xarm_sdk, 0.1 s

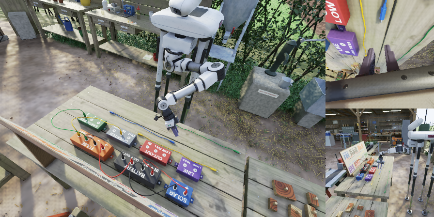R 655 225 111, 4 54 -84, -93 -30 -23, 22. Base. Camera 1208 311 854, -67 -24 -71, -42 90 9
arm.set_servo_cartesian([654.6, 224.7, 110.9, -164.7, 29.2, -64.5])
arm.set_gripper_position(167)
base.move(0.0, 0.0, 0.0)

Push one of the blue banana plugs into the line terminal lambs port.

arm.set_servo_cartesian([657.0, 179.9, 88.9, -170.9, 39.9, -76.6])
base.move(0.0, 0.1, 0.0)
